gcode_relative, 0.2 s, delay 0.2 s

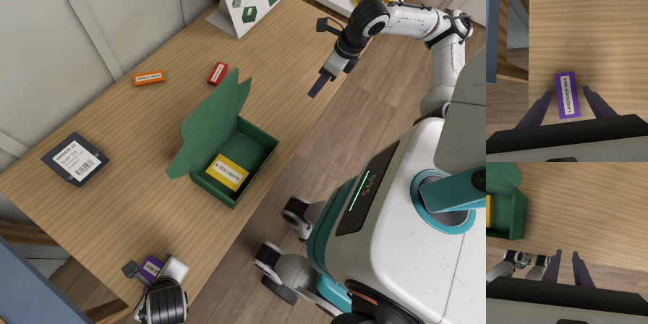R 349 -319 160, 11 0 -99, 0 -100 0, 28. L 420 379 17, 34 3 -94, 8 -100 0, 83. Base. Camera 299 260 743, 15 -37 -92, -82 -56 9

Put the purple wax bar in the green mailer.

T2 G91 G1 X0.0 Y0.0 Z0.4 A0.0 B0.0 C0.0 S43.0
